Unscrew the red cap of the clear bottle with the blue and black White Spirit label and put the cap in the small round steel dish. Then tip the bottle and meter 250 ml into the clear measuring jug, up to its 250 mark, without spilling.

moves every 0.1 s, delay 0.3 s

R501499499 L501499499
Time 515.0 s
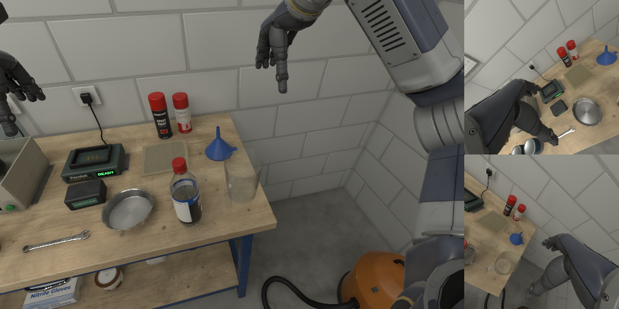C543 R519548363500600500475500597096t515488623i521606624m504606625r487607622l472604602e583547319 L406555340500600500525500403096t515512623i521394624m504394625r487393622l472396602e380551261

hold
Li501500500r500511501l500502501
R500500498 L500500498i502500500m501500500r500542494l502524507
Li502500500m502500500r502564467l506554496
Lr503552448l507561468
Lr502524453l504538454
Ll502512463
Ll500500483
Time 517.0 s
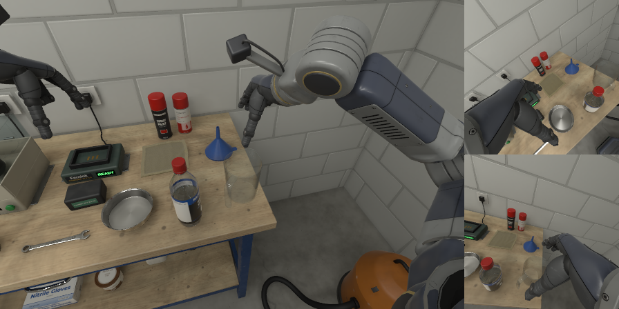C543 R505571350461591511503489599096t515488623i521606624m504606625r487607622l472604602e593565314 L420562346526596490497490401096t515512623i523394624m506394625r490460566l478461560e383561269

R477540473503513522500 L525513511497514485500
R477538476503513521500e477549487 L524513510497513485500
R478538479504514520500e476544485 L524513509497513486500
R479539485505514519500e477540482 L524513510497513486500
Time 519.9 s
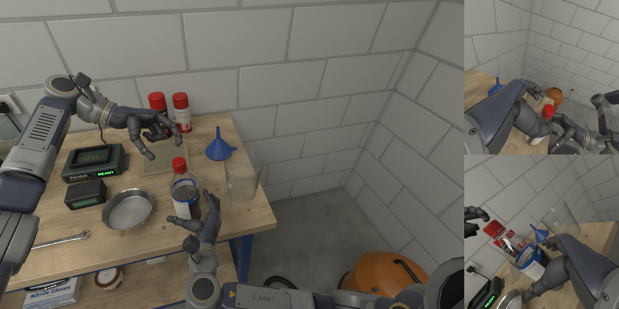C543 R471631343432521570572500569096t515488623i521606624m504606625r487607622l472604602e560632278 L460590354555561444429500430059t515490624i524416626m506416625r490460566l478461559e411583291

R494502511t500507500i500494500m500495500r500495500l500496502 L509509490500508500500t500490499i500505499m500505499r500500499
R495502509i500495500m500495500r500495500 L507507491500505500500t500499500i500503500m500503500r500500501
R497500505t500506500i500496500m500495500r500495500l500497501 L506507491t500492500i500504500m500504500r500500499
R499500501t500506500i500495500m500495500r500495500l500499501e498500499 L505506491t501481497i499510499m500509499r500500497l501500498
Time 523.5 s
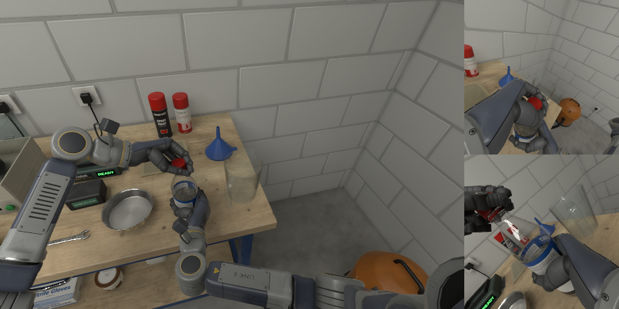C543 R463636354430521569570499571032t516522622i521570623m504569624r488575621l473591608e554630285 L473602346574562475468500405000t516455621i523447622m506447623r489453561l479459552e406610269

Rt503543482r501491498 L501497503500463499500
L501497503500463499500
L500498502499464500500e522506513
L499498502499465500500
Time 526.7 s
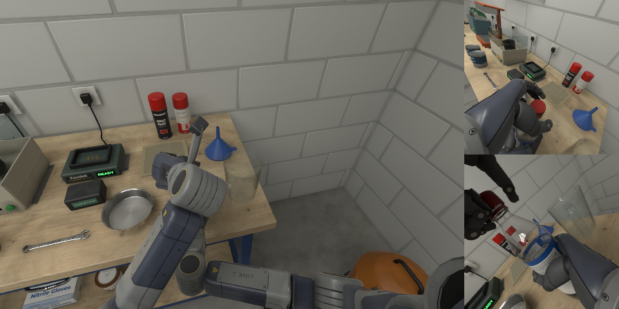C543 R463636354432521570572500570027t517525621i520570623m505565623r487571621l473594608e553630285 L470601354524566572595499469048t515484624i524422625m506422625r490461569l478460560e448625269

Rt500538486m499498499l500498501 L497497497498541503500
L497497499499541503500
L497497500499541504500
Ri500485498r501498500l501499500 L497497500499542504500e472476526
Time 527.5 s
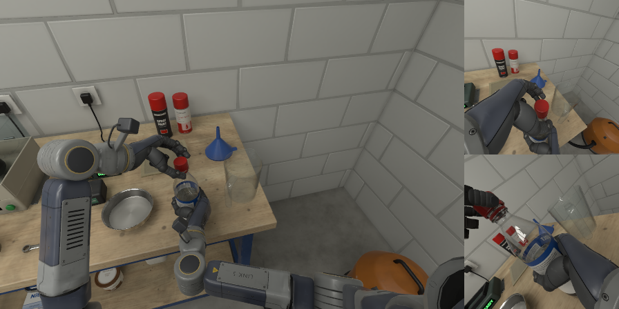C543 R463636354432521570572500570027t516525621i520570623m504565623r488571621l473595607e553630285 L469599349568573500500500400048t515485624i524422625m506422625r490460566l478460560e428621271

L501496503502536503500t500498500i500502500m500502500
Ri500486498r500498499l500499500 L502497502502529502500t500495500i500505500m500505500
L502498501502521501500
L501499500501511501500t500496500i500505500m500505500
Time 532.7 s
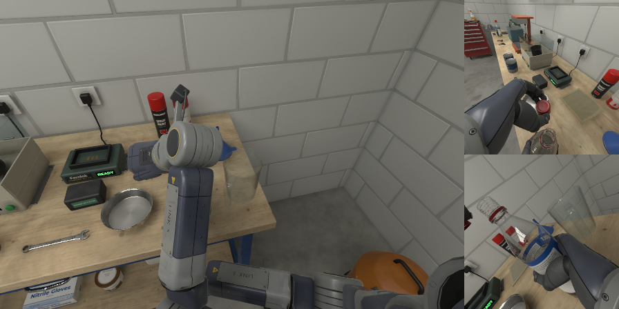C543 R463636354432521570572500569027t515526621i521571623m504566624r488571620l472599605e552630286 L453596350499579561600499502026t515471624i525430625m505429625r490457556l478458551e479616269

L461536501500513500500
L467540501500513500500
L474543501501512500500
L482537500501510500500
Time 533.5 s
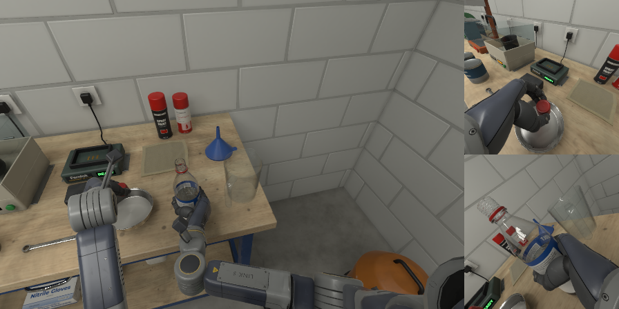C543 R463636354432521570572500570027t516526621i521572623m504566624r488571620l472598605e553630286 L422628352521579558594500465026t515471624i525430625m505429625r490457556l478458551e458632251

hold
L501499499
hold
L501500500
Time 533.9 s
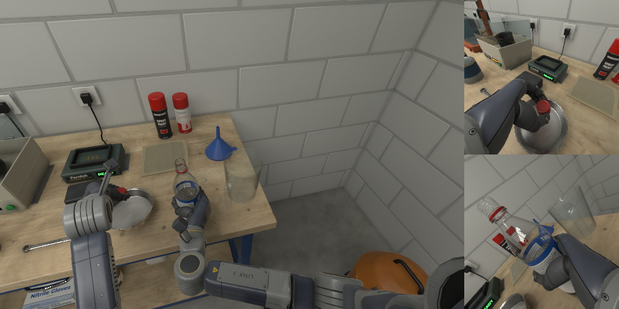C543 R463636354432521570572500570027t516526621i521572623m504566624r488571620l472598605e553630286 L421632353524579557592500462026t515471624i525430625m505429625r490457556l478458551e457633249

L501500500
L501499500
hold
hold
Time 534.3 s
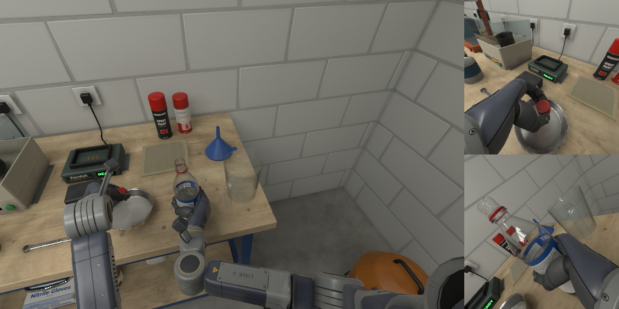C543 R463636354432521570572500570027t516526621i521572623m504566624r488571620l472598605e553630286 L421632353523579557592500462026t515471624i525430625m505429625r490457556l478458551e457633250

hold
L501509499i497518495
L502520500
Rr500493498l501499501 L502528500
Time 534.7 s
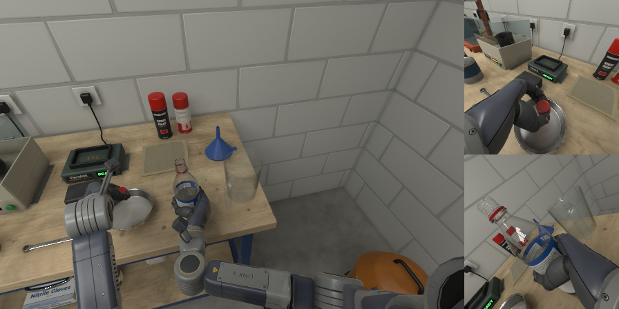C543 R463636354432521570572500570027t516526621i521572623m504566624r488571620l472598605e553630286 L421632353523579557592500462026t515471624i525430625m505429625r490457556l478458551e457633250

L501532500
L501527500
Rr500495498l501498501 L501519499
L500512499
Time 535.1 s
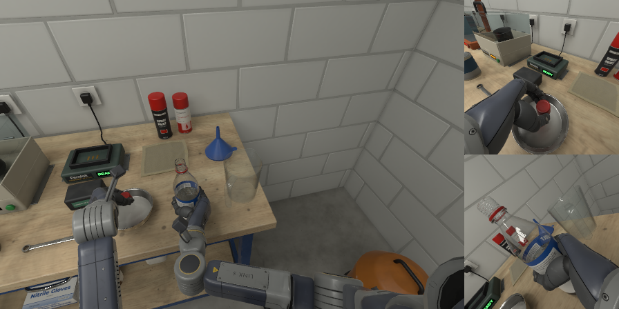C543 R463636354432521570572500570027t516526621i521572623m504566624r488571620l472599605e553630286 L422640353523579557592500462026t515471624i524430625m505429625r490457556l478458551e456634245

L500509499t503475491i498514496m501512496
Rt503537486r500493498 L500505499t501491498i499505499m500504499
Lt500501500i500499500m500499500
Lt500502500i500498500m499498500
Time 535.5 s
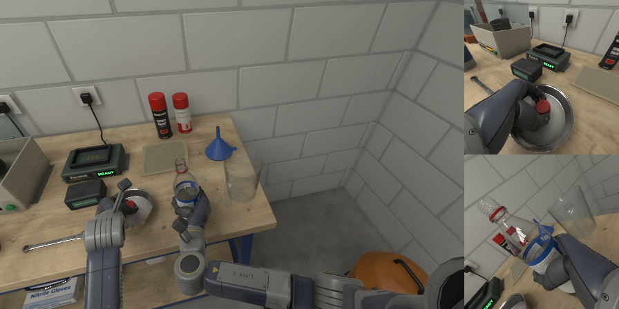C543 R463636354432521570572500570027t516526621i521572623m504566624r488571620l473598606e553630286 L422649353523579557592500462026t515471624i524430625m505429625r490457556l478458551e454635241

Lt500502499i500496500m499496500
Lt500503499i500496500m500495500
Lt500512500i500492500m500489501r500502504l500500503
Li500496500m501488501r500501503l500501503
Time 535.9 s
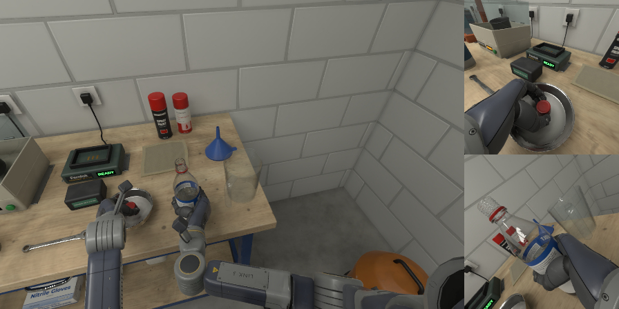C543 R463636354432521570572500570027t516526621i521572623m504566624r487571620l473598606e553630286 L422650353523579557593500462030t515474624i524428625m506428625r490457556l478458551e454636241

Lt500508501m501488501r500502507l501502506
Rm501498499r500494498l499499501 Lm501491501r500500504
Lr500500504l500500503
Lt500499500m500498500r500500502l500500503
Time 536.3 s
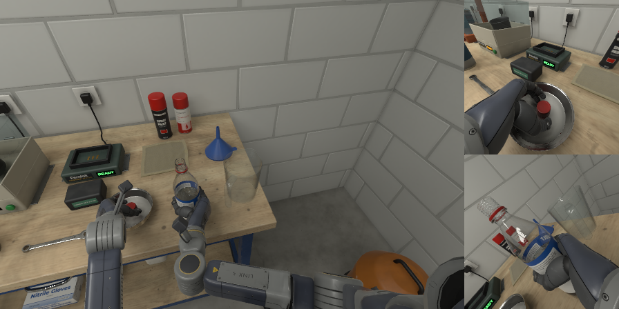C543 R463636354432521570572500570027t516526621i521572623m504566624r487571620l473598606e553630286 L422650353523579557592500462047t515483624i524421625m506421625r490458559l478459553e454636241

Lm499500500r500500502l500500503
Lm499501500
Lm499502500r500501501l501501502
Lm499503500r500501501l501501502
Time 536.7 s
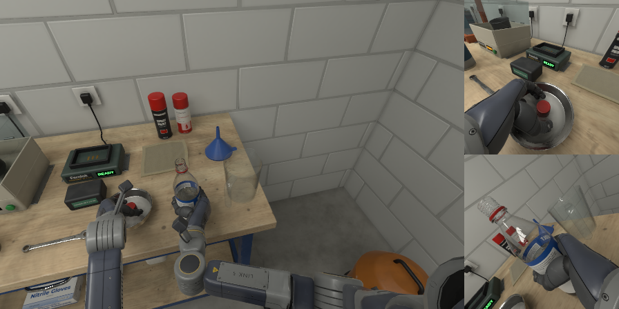C543 R463636354432521570572500570027t516526621i521572623m505566623r487571620l472598606e553630286 L422650353523579557593500462053t515485624i524422625m507413625r490459563l478460558e454636241

L500500499m499504500
L500496499m499504500
L500489499m499504500
L500478499m500503500l500500499
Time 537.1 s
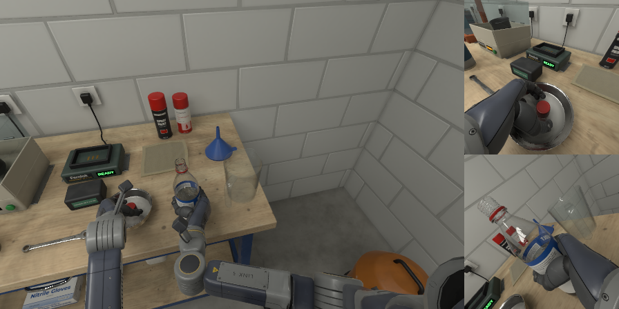C543 R463636354432521570572500570027t516526621i521572623m505566623r487571620l472598606e553630286 L422650353523579557593500462052t515485624i524422625m507414625r490460566l479462561e454636241

L500468497500498500500m501504500
L497466492500494500500
L494469486500489500500l500499499
L492474483500487500500m500501500
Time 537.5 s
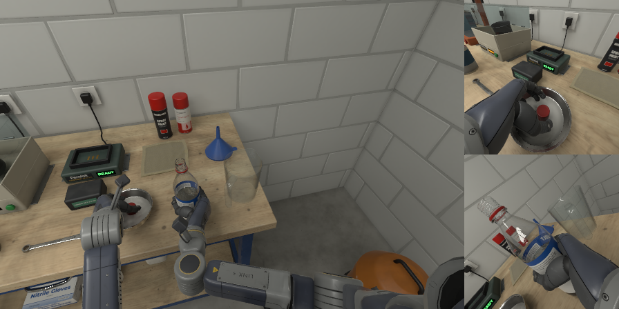C543 R463636354432521570572500570027t516526621i521572623m505566623r487571620l472598606e553630286 L422644353523579557593500462049t515485624i524422625m506419625r490460566l479462561e455635243

Rt502537486i500485498r501494498l501498501 L492481483500487500500
L494487487500489500500
L497491492500493500500
L498496495500496500500
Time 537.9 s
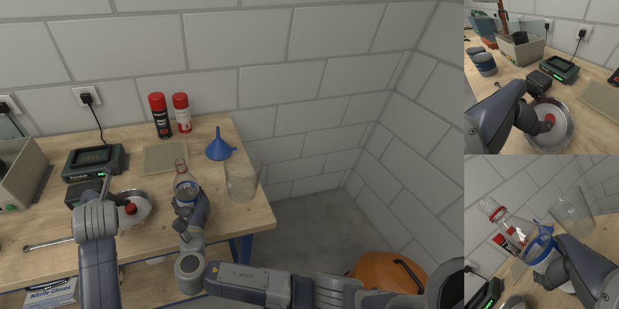C543 R463636354432521570572500570027t516526621i521572623m505566623r487571620l472598606e553630286 L418631347513579560598500478048t515484624i524422625m507421625r490460566l479461560e457634246

hold
L500499499
hold
hold
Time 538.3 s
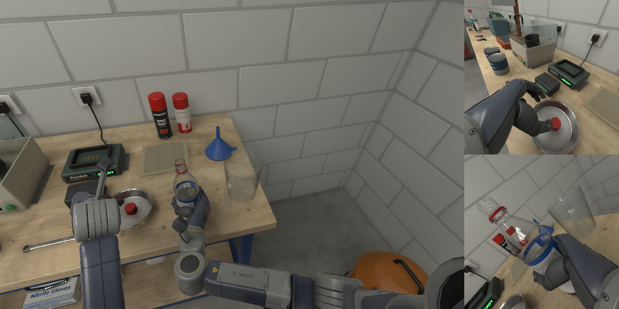C543 R463636354432521570572500570028t516526621i521572624m505566623r488571620l473598606e553630286 L417628344507579561599500488048t515484624i524422625m507421625r490460566l479461560e458634247

hold
hold
L499500499
hold
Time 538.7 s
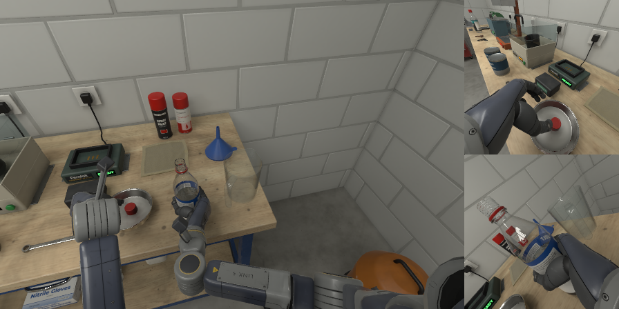C543 R463636354432521570572500570028t516526621i521572624m505566623r488571620l473598606e553630286 L417628344507579561599500488048t515484624i524422625m507421625r490460566l479461560e458634247

L500500499
hold
hold
R500490499
R500479499
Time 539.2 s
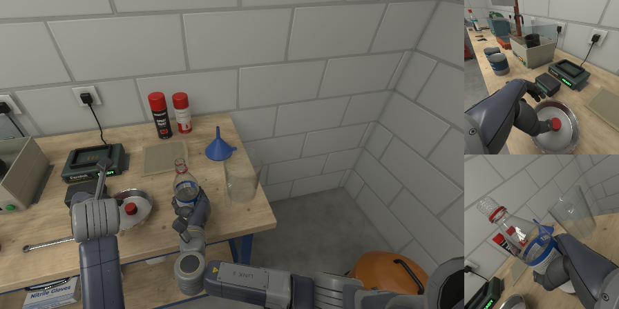C543 R463636354432521570572500570028t516526621i521572624m505566623r488571620l473598606e553630286 L416628344507579561599500488048t515484624i524422625m507421625r490460566l479461560e458634247

R500465500t504537486r500493498l500499500
R500457499e497493513
R501454498e495491517
R501455498l500498501e493491517
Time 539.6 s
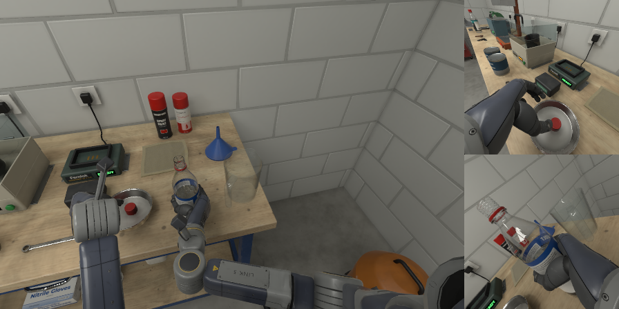C543 R463632354432521570572500569028t515526621i521572624m505566624r488571620l473598606e553630286 L416628344507579561599500488048t515484624i524422625m507421625r490460566l479461560e458634247

R501456499e492490518
R502457500e492489518
R510459504500499499500e499490515
R518464508501498498500e508493511
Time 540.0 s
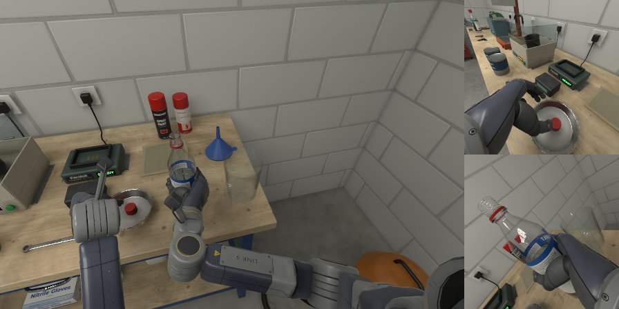C543 R463613354432521570572500569028t516526621i521572624m505566623r488571620l473598606e551627292 L416628344507579561599500488048t515484624i524422625m507421625r490460566l479461560e458634247

R529475512501497497500e521498502
R536486516501497496500e530502493
R539494517501496496500e534504486
R539499517501496496500e534505481
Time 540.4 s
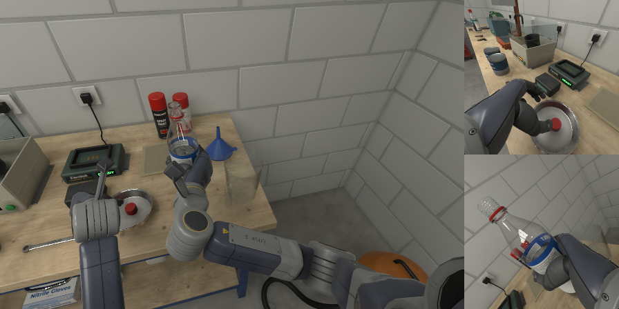C543 R467595356431521569571499571028t516526621i521572624m505566623r488571620l473598606e551623298 L417628344507579561599500488048t515484624i524422625m507421625r490460566l479461560e458634247

R539500518501496496500e532503480
R539500518501496496500e531500482
R539501517501497496500e530498484
R539501517501497496500e530494487
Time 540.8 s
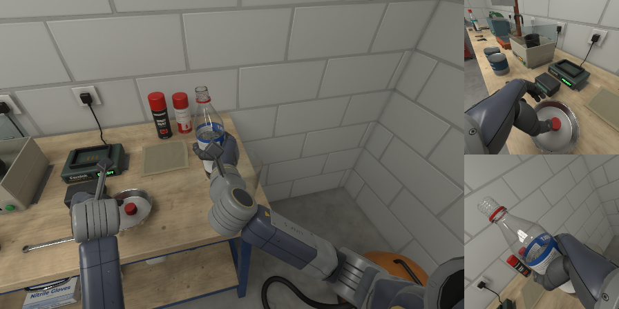C543 R484592364429524566566493575028t516526621i521572624m505566623r488571620l473598606e564625292 L416628344507579561599500488048t515484624i524422625m507421625r490460566l479461560e458634247

R539500518500496496500e531490489
R540500518500496496500e532486492
R539500517501497496500e534482493
R538500517501497495500e534477495
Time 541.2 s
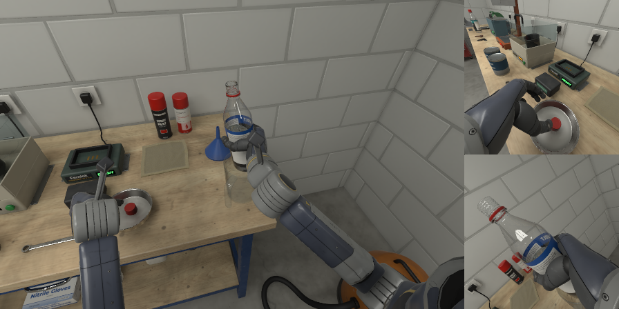C543 R501593373426527562561488578028t516526621i521572624m505566623r488571620l473598606e578624284 L416628344507579561599500488048t515484624i524422625m507421625r490460566l479461560e458634247

R539501518501496495500e534473496
R538502517501496495500e534470496
R537507516502497494500e530470496
R533513515502497492500
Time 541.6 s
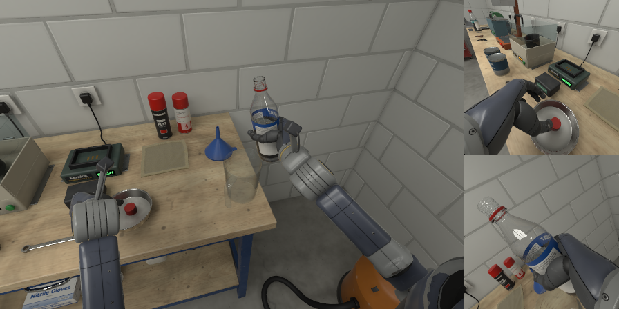C543 R518594381424531558556484581028t516526621i521572624m505566623r488571620l473598606e592617280 L416628344507579561599500488048t515484624i524422625m507421625r490460566l479461560e457634247

R526523511503498489500
R517531507505499487500
R509536503505500486500
R504537500505500485500
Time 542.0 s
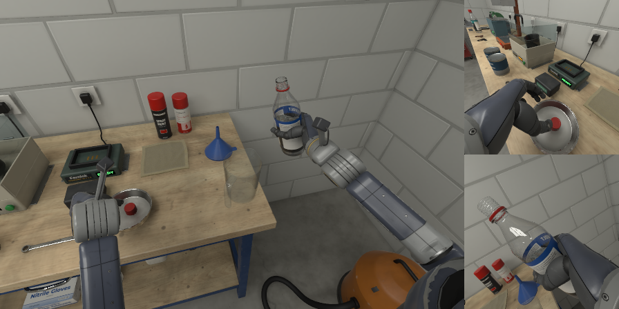C543 R534598389424536554549477584028t516526621i521572624m505566623r488571620l473598606e605604278 L416628344507579561599500488048t515484624i524422625m507421625r490460566l479461560e457634247

R502531499505500485500
R502524499505500486500
R501518499505500486500
R501514499505500486500
